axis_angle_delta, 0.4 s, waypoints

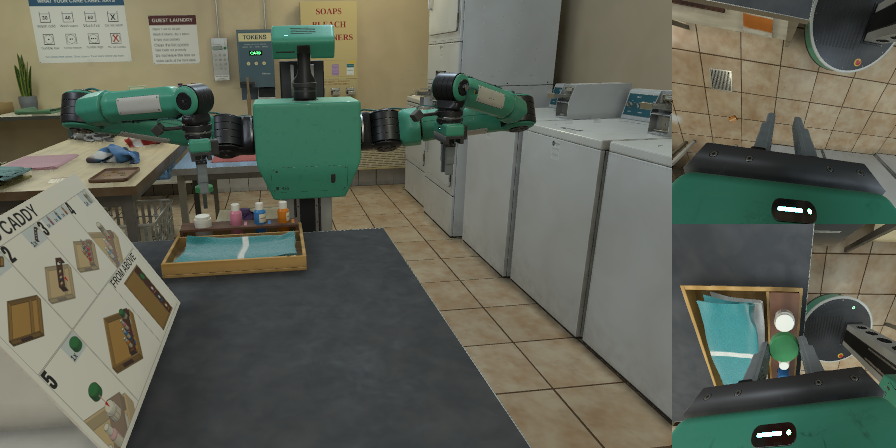R 427 -281 154, -1 0 -100, -98 -19 1, 42. L 399 346 164, -1 0 -100, -100 3 1, 26. Base. Camera 1691 -96 443, -95 11 -30, 12 99 -2

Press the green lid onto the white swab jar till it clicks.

right position: -0.2 -1.1 -3.1; rotation: -0.97 0.23 -0.09 0.3; gripper: 3.2
left position: 0.0 0.0 0.0
base: 0.0 0.0 0.0
